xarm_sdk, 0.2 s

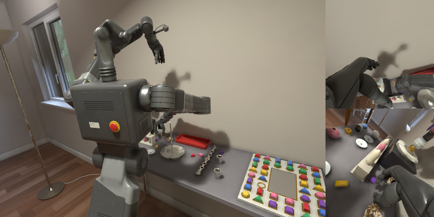R 473 6 61, 0 0 -100, 19 98 0, 25, tips 15 27 124, 24 66 125, 6 66 125, -10 40 66, -21 39 59. L 420 -65 591, 0 0 -100, -100 0 0, 96, tips 15 12 123, 21 -106 124, 4 -106 125, -13 -107 122, -28 -104 102. Base. Camera -577 -461 608, 89 36 -29, 35 -93 -9
right.set_servo_cartesian([473.5, 5.9, 61.0, -179.9, -0.2, 169.0])
right.set_gripper_position(218)
right.move_thumb(15.0, 26.8, 124.0)
right.move_index(23.7, 66.5, 124.9)
right.move_middle(6.4, 66.4, 125.0)
right.move_ring(-10.2, 40.0, 65.7)
right.move_little(-21.3, 39.4, 59.2)
left.set_servo_cartesian([420.1, -65.5, 591.1, 179.9, 0.1, -89.9])
left.set_gripper_position(850)
left.move_thumb(15.1, 12.0, 123.1)
left.move_index(21.1, -105.7, 124.2)
left.move_middle(4.0, -106.2, 125.3)
left.move_ring(-12.5, -106.9, 121.6)
left.move_little(-28.1, -104.4, 102.2)
base.move(0.0, 0.0, 0.0)

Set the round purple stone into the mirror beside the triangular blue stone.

right.set_servo_cartesian([473.5, 42.7, 42.8, -179.8, 0.0, 165.7])
right.set_gripper_position(220)
right.move_thumb(14.9, 26.2, 124.3)
right.move_index(23.9, 67.2, 124.9)
right.move_middle(6.1, 66.7, 125.0)
right.move_ring(-10.2, 39.9, 65.8)
right.move_little(-21.5, 39.1, 59.2)
left.set_servo_cartesian([420.3, -64.5, 591.0, 179.9, 0.1, -89.9])
